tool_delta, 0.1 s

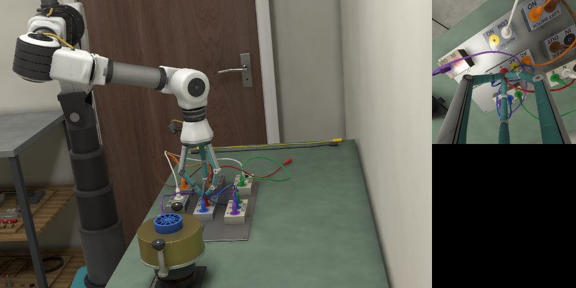R -97 602 1430, 0 100 0, 93 0 38, 3, tips 0 -6 198, 8 5 198, -7 4 199. Base. Camera 664, -3 31 95, 99 11 0

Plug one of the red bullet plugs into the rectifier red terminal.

R501496512501500500501t500511496i484491493m516490493 B500500500
